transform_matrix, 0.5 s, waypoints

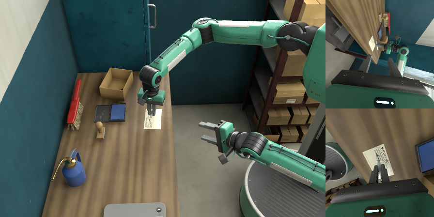R 502 -620 49, 1 0 -100, 50 -87 0, 9. L 525 -321 170, 4 -94 -33, -5 -34 94, 50. Camera 1201 112 1069, -52 -49 -70, -68 73 -1
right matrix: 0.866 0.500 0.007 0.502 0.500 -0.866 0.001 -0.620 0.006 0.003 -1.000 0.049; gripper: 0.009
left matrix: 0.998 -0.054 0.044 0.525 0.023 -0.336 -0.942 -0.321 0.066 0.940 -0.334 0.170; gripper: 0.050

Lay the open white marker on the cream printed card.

right matrix: 0.870 0.493 0.012 0.503 0.493 -0.870 -0.003 -0.617 0.009 0.009 -1.000 0.016; gripper: 0.000
